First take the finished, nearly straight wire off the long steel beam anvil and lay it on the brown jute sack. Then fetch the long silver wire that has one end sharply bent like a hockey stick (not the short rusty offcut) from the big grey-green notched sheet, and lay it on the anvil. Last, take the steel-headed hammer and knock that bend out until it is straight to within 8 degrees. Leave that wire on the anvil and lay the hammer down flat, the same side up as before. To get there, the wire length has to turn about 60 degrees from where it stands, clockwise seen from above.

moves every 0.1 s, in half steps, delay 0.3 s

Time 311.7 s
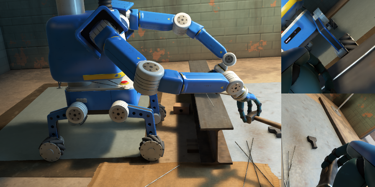C520 R602636541511599504581489558047t509520623i526571625m497593626e501575503 L577644641486599500599514503000t518461605i519448608m506455563e552553670

R432494551496542501500
R436494551496542501500
R437494553498542500500
R436496551498542498500
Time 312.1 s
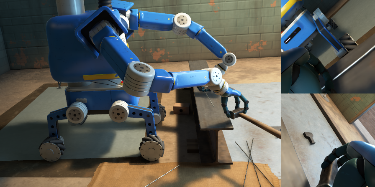C520 R589635550511599499593490535047t509520623i526571625m497593626e493574498 L577644641486599500599514503000t518461605i519448608m506455563e552553670

R438494548496540499500
R439496546496538501500
R454496535496530501500
R466498527496520501500
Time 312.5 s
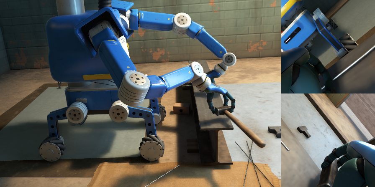C520 R576635560509599495599491508047t509520623i526571625m497593626e488583500 L577644641486599500599514503000t518461605i519448608m506455563e552553670

R483498516496510501500
R493498507498504500500
hold
R500496500498500500500
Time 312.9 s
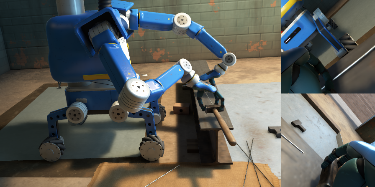C520 R568635566508599492599491490047t509520623i526571625m497593626e487592506 L577644641486599500599514503000t518461605i519448608m506455563e552553670

hold
hold
R498508502494504501500
R501518506490508502500
R502526510488510500500
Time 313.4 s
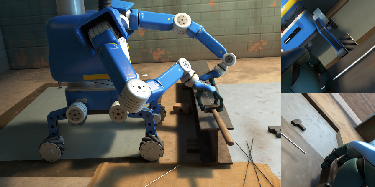C520 R568635566507599492599492489047t509520623i526571625m497593626e488592506 L577644641486599500599514503000t518461605i519448608m506455563e552553670

R502522510488510500500
R499514506
hold
hold
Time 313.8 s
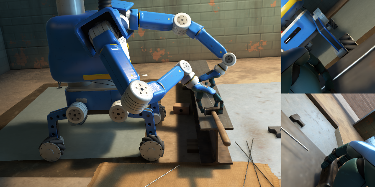C520 R568639567506599487598492484047t509520623i526571625m497593626e489595509 L577644641486599500599514503000t518461605i519448608m506455563e552553670

R500496502
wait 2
R498498500
R498500500
R498502500
R500502502
